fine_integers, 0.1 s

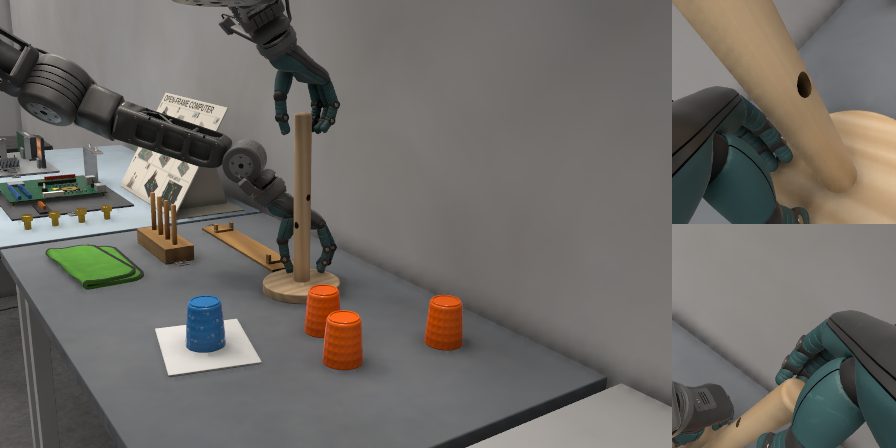R 634 -76 1099, -2 1 -100, 100 8 -2, 44, tips 15 17 124, 21 76 125, 4 76 125, -13 77 122. L 666 -46 833, -3 -10 -99, -88 47 -2, 42, tips 14 -19 124, 21 -76 126, 4 -76 125, -13 -76 122. Base. Camera 7 -1094 1262, 55 79 -27, 82 -57 2
63416,-7616,109878,-21120,-22996,43,4400,1514,1720,12428,2119,7634,12518,360,7607,12531,-1286,7688,12166,66578,-4629,83269,15736,-26322,1073,4191,1432,-1892,12402,2086,-7575,12573,423,-7590,12509,-1262,-7633,12183,0,0,0

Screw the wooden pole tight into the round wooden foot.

63274,-7659,109878,-15999,-26823,104,4379,1488,1691,12421,2072,7692,12572,358,7600,12534,-1285,7707,12169,65350,-3905,80945,15704,-26083,682,4996,1632,-1692,12502,2090,-7569,12575,296,-8823,12905,-1265,-7614,12180,4,-2,-4
